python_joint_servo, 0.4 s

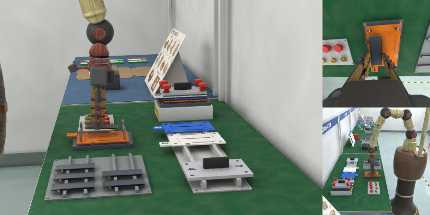R joints -8 24 52 91 11 18 -1, 465 82 867, -8 5 -100, -3 -100 -5, 37. Torso joints 385. Base. Camera 469 -1563 1277, 12 97 -22, 99 -12 -2
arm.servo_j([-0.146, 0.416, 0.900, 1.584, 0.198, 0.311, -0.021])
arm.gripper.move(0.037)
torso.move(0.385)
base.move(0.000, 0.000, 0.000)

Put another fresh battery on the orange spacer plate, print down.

arm.servo_j([-0.147, 0.436, 0.916, 1.568, 0.215, 0.280, -0.044])
arm.gripper.move(0.030)
